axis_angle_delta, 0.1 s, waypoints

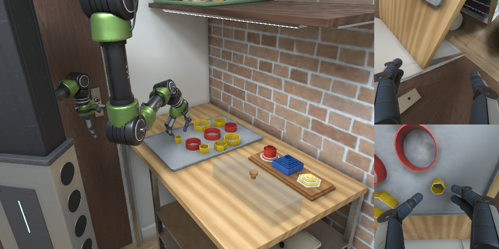R 487 -273 61, 9 10 -99, -73 68 0, 55, tips 0 -36 145, 12 36 147, -12 36 147. L 457 79 100, 53 -27 -80, -76 27 -60, 126, tips 0 75 145, 12 -74 147, -12 -74 147. Base. Camera -713 -603 682, 88 21 -43, 21 -98 -4

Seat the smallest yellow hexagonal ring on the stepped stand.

right position: 0.0 0.0 -0.9; rotation: 0.39 0.08 -0.92 0.3; gripper: 3.8; thumb: 0.0 1.2 0.0; index: 0.0 -1.2 0.0; middle: 0.0 -1.2 0.0
left position: 0.0 0.0 0.0; rotation: 0.33 0.05 0.94 0.4
base: 0.0 0.0 0.0
